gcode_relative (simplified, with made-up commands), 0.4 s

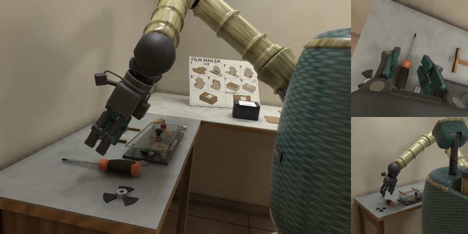R 607 32 78, 47 -5 -88, -8 -100 1, 54. Base. Camera 405 589 293, 7 -97 -25, -99 -9 9

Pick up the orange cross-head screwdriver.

G91 G1 X1.0 Y-0.2 Z-19.6 A0.0 B0.2 C-1.1 S45.0
